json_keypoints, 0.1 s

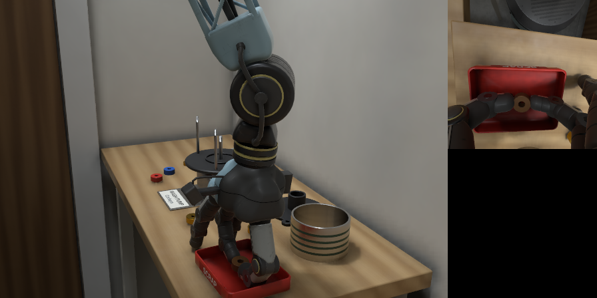R 461 -330 12, -5 12 -99, 21 97 10, 19, tips 0 -23 158, 30 94 176, 0 19 160, -30 94 176. Camera 51 -839 409, 57 76 -31, 80 -60 0
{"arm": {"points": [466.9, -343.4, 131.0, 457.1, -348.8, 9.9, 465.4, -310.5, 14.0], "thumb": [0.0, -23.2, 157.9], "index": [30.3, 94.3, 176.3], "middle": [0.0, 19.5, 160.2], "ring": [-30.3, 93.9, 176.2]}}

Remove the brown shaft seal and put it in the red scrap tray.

{"arm": {"points": [466.7, -343.4, 131.4, 457.1, -348.7, 10.3, 465.3, -310.5, 14.4], "thumb": [0.0, -24.3, 157.9], "index": [30.3, 94.0, 176.4], "middle": [0.0, 19.7, 160.3], "ring": [-30.3, 94.0, 176.1]}}
